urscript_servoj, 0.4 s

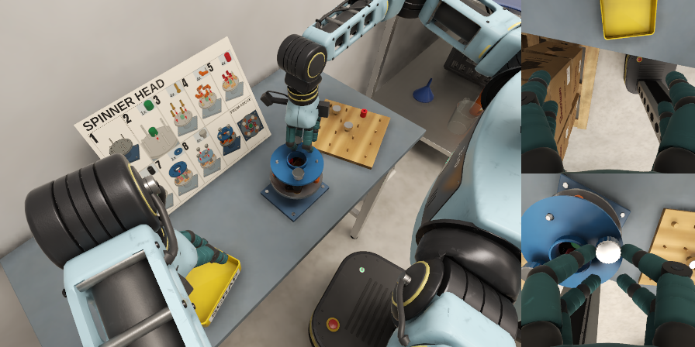R joints 102 24 -98 103 104 -87 153, 401 -32 160, -8 -2 -100, 26 -97 0, 23, tips 19 -19 131, 19 20 132, -19 17 131, -19 -16 131. L joints 15 112 8 113 -61 102 -65, 351 390 316, 0 0 -100, 0 -100 0, 112, tips 19 66 131, 19 -66 131, -19 -66 131, -19 66 131. Torso joints 663. Base. Camera 184 406 739, 36 -44 -82, -82 -57 -5
servoj([1.7790, 0.4115, -1.7018, 1.7959, 1.8213, -1.5190, 2.6657]) # right
rq_move(203) # right
set_thumb([0.019, -0.019, 0.131]) # right
set_index([0.019, 0.020, 0.132]) # right
set_middle([-0.019, 0.017, 0.131]) # right
set_ring([-0.019, -0.016, 0.131]) # right
servoj([0.2540, 1.9543, 0.1411, 1.9694, -1.0587, 1.7772, -1.1407]) # left
rq_move(0) # left
set_thumb([0.019, 0.066, 0.131]) # left
set_index([0.019, -0.066, 0.131]) # left
set_middle([-0.019, -0.066, 0.131]) # left
set_ring([-0.019, 0.066, 0.131]) # left
set_torso([0.663])
set_base([0.000, 0.000, 0.0000])

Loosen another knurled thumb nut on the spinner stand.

servoj([1.7545, 0.4145, -1.6761, 1.7952, 1.7703, -1.5725, 2.1119]) # right
rq_move(251) # right
set_thumb([0.019, 0.023, 0.101]) # right
set_index([0.019, -0.034, 0.080]) # right
set_middle([-0.019, -0.034, 0.083]) # right
set_ring([-0.019, 0.034, 0.083]) # right
servoj([0.2525, 1.9552, 0.1421, 1.9696, -1.0581, 1.7765, -1.1402]) # left
set_base([0.000, 0.000, 0.0001])
